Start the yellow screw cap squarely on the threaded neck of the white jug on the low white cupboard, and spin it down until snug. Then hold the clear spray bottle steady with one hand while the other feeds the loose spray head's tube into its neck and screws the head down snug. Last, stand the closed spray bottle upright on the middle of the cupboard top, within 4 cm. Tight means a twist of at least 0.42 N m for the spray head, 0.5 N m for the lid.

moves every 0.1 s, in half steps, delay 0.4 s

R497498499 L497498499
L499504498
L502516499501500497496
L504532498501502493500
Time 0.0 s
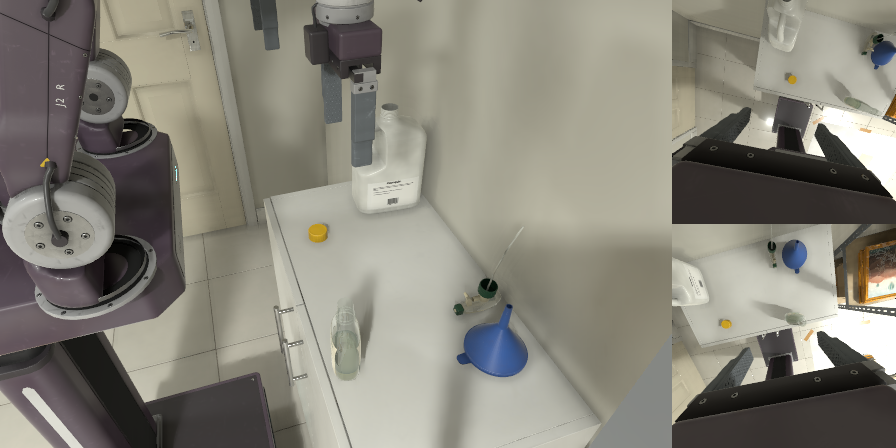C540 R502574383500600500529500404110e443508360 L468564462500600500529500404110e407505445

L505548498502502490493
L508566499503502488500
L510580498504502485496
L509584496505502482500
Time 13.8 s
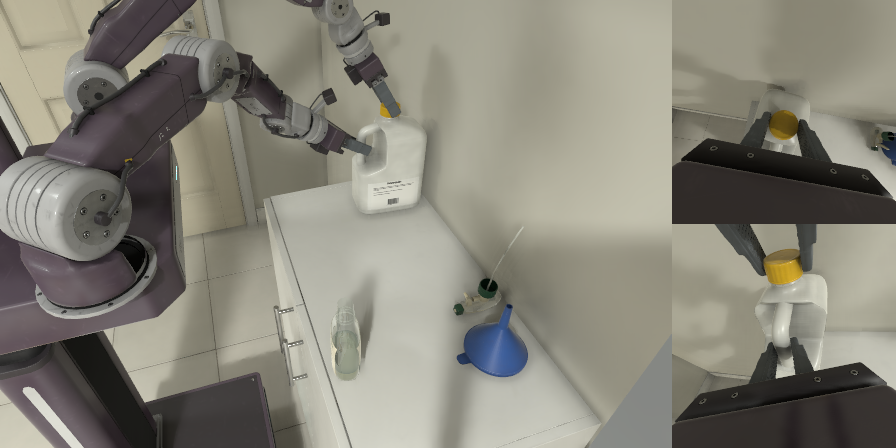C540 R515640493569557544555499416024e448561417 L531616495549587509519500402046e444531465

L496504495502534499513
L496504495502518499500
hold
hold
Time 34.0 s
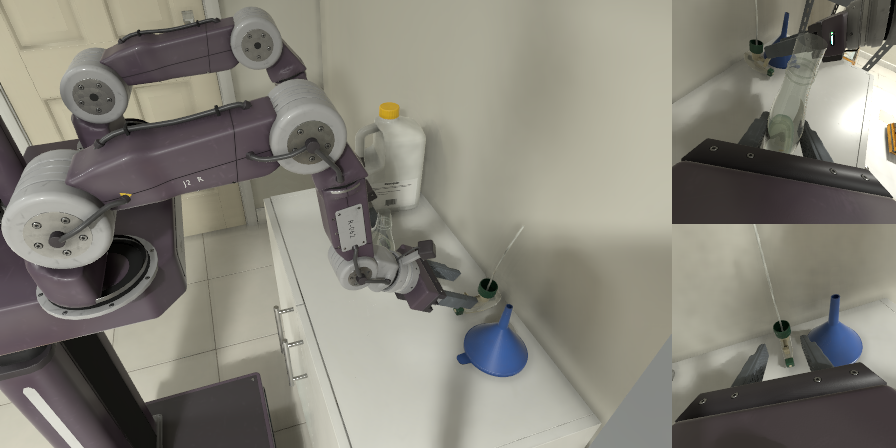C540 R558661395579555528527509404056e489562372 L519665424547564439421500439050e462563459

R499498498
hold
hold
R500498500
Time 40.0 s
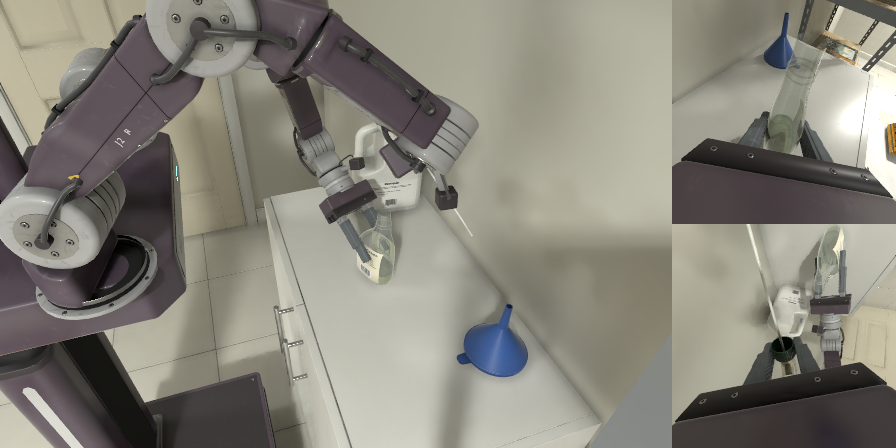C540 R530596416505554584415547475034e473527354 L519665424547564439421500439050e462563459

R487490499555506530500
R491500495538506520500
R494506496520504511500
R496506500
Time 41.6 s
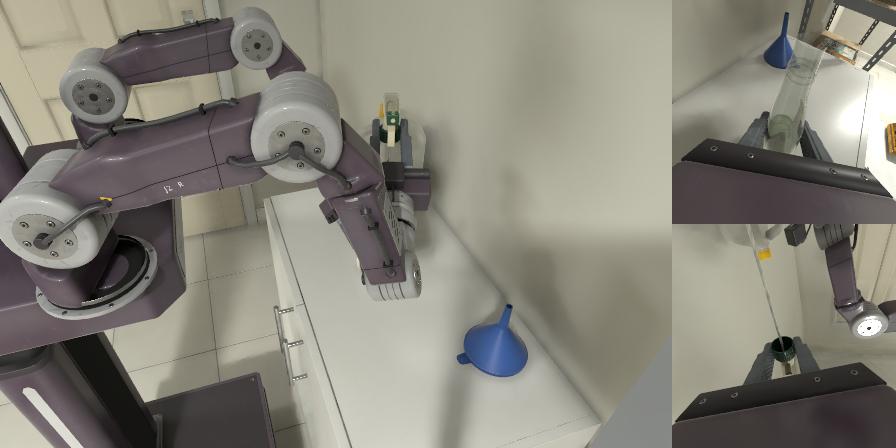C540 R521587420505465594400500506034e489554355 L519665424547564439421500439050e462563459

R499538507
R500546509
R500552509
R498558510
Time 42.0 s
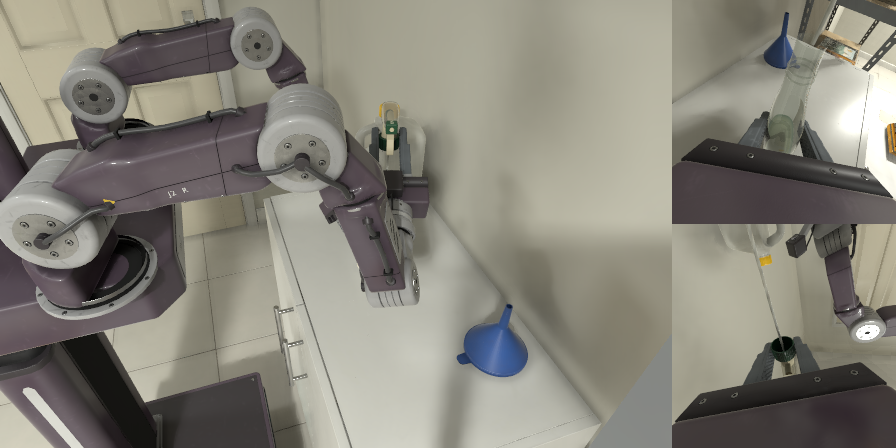C540 R521591420505465593400500506034e490558355 L519665424547564439421500439050e462563459

R499560512
R499562512
R498562510
R499562507
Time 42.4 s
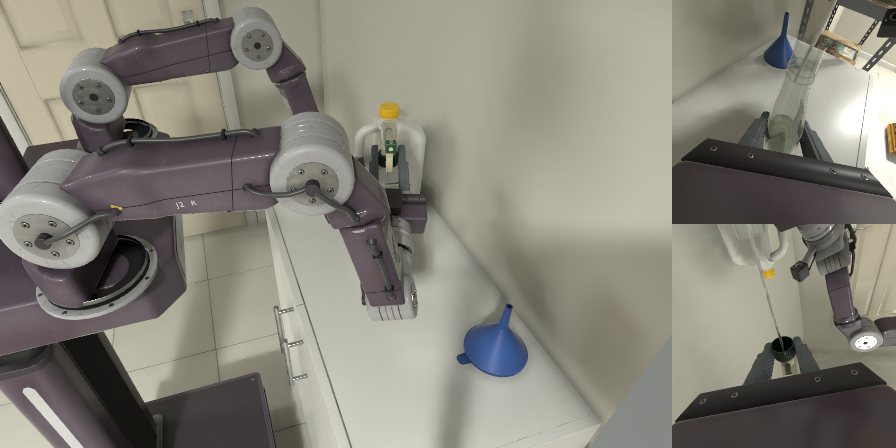C540 R521601422505465593400500505034e492567356 L519665424547564439421500439050e462563459

R498558505
R498552505
R497544503
R496534502
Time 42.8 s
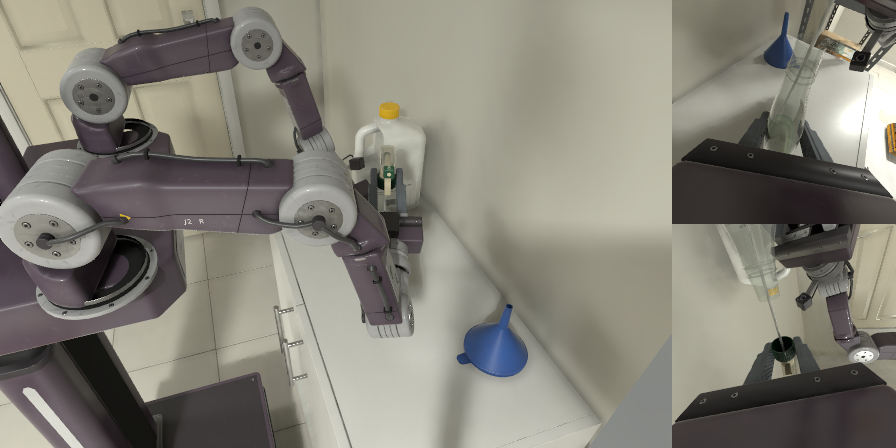C540 R521614424505465593400501505034e492580358 L519665424547564439421500439050e462563459

R498524501
R498516501
R498510501
R498506501
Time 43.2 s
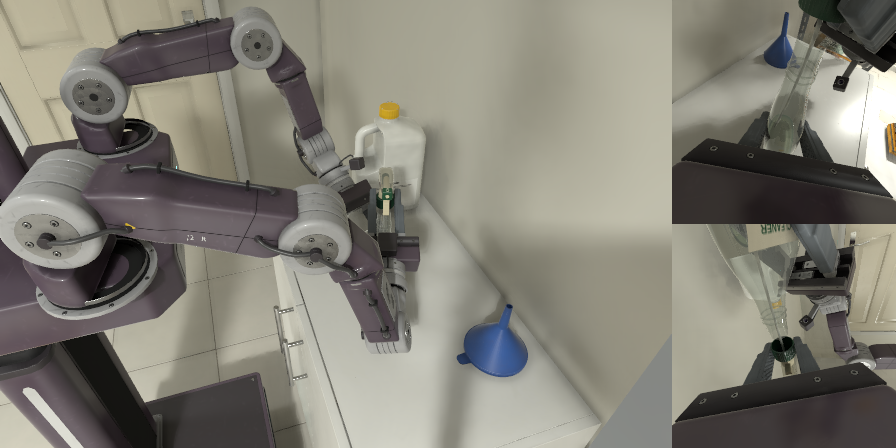C540 R521626425505465593400501505034e491592359 L519665424547564439421500439050e462563459

R498504501
hold
hold
hold
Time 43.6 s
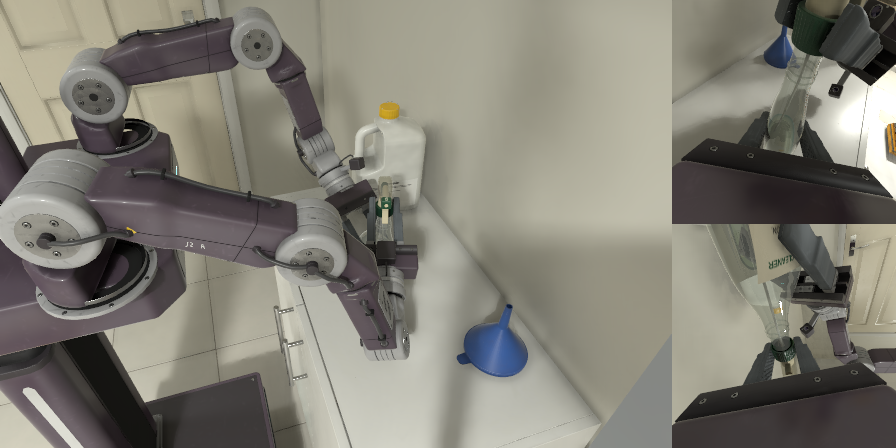C540 R521630425505465593400500506034e489597359 L519665424547564439421500439050e462563459

R499502498
R497508499
R497512499
R498510501501500502500
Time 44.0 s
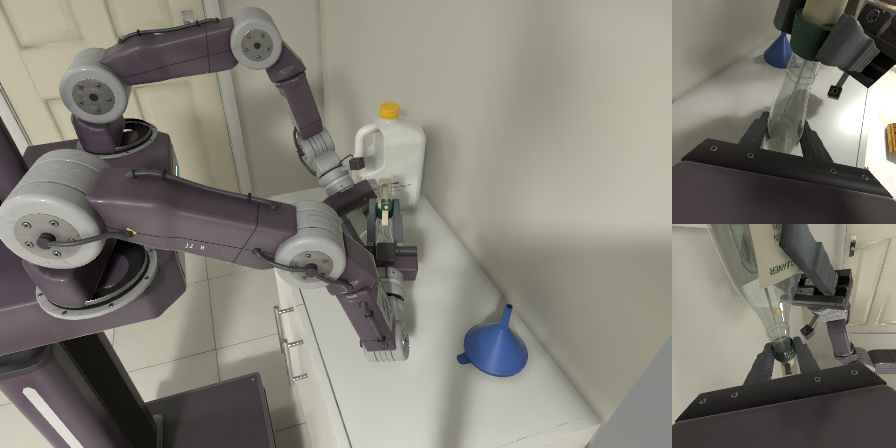C540 R521631425505465594400500506034e489598359 L519665424547564439421500439050e462563459

R498506501
hold
L498500501500500500500
hold
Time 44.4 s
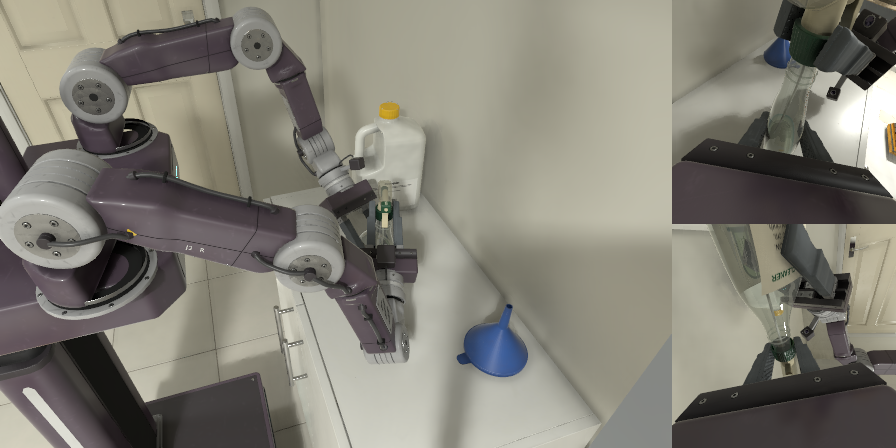C540 R521632425505465594400500505034e488600359 L519665424547564439421500439050e462563459

hold
R498498501500500500500
hold
hold
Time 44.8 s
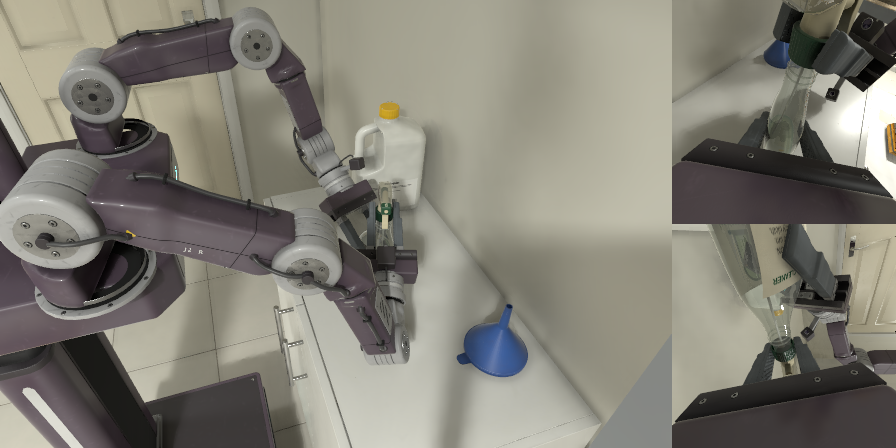C540 R521633425505464593400500505034e488601359 L519665423547564439421500439050e462563459

hold
hold
hold
hold
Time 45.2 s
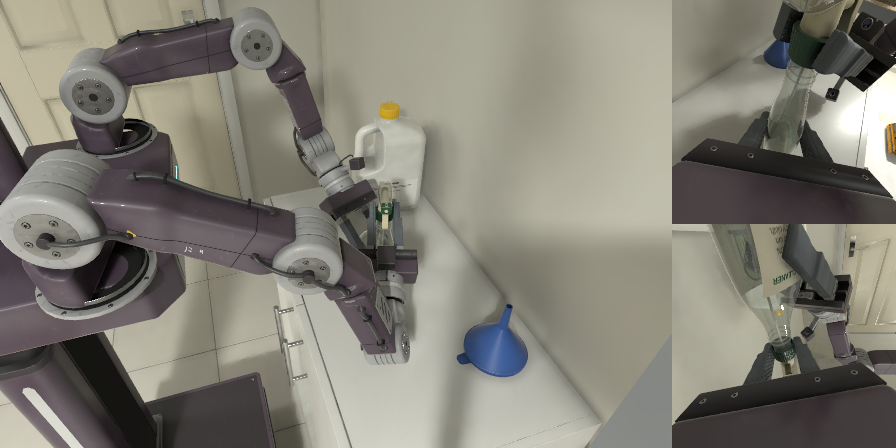C540 R521633425505465593400500505034e488600359 L519665424547564439421500439050e462563459

hold
R498498501500500500528
hold
hold
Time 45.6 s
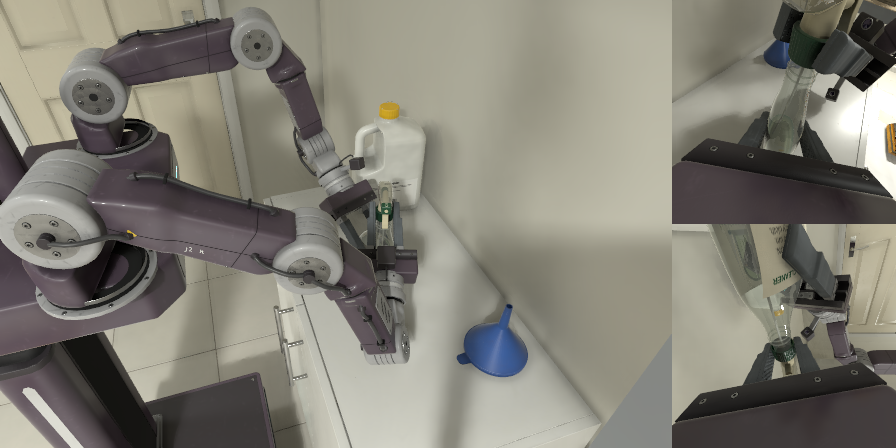C540 R521633425505465593400500505034e488600359 L519665424547564439421500439050e462563459

hold
hold
hold
R497498499
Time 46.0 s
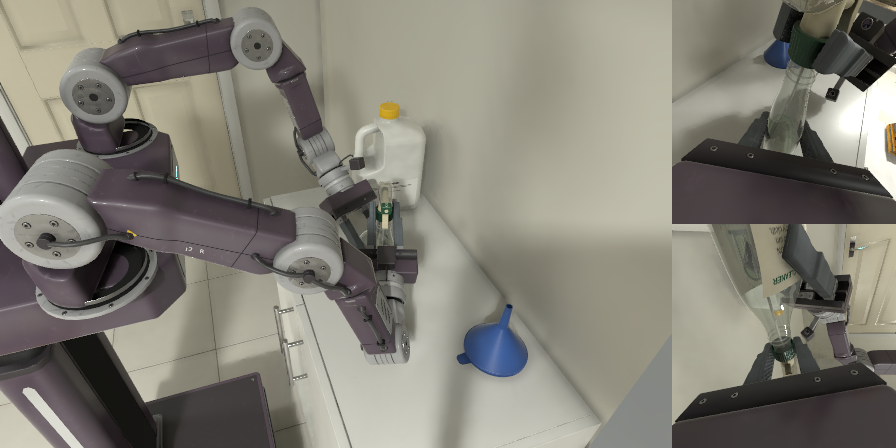C540 R521633425505465593400500505034e488600359 L519665424547564439421500439050e462563459

R498494496498500501500
R500484496494500501500
R503466492489500500500
R501448488484500498500
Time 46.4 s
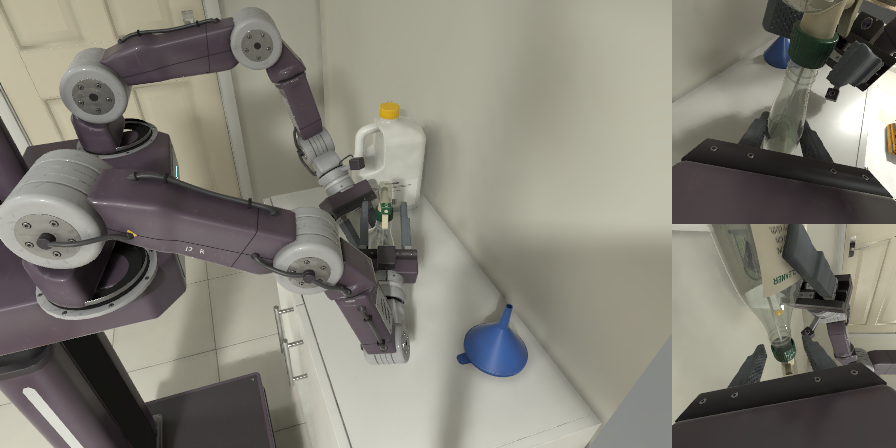C540 R521633425505465593400500505062e488600359 L519665424547564439421500439050e462563459

R496430486478498495500
R487420486473492488500
R475424489469484470500
R464436494467474451500
